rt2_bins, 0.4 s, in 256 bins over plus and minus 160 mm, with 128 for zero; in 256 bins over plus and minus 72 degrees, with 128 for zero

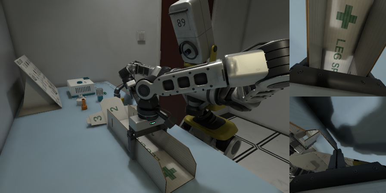R 280 -141 41, 2 76 -65, -41 -58 -70, 2. L 421 136 14, 0 -1 -100, 100 -6 0, 102. Base. Camera 664 487 344, -52 -79 -33, -83 55 0

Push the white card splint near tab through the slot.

0 135 133 134 115 181 77 255 128 128 128 128 128 128 39 128 128 128
